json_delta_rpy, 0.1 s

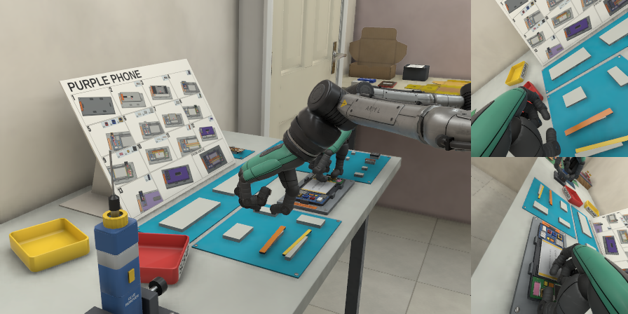R 533 -64 862, 4 4 -100, 28 96 5, 10, tips 17 29 105, 18 66 108, 7 43 74, -10 40 66, -21 39 59. L 521 298 927, 0 0 -100, -99 -15 0, 6, tips 18 -32 106, 18 -62 108, 7 -44 74, -10 -40 66, -21 -39 60. Base. Camera 216 945 1263, 46 -83 -31, -87 -49 1

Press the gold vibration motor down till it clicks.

{"right": {"position": {"x": 0.1, "y": -0.2, "z": -2.7}, "grip": 0.12}}
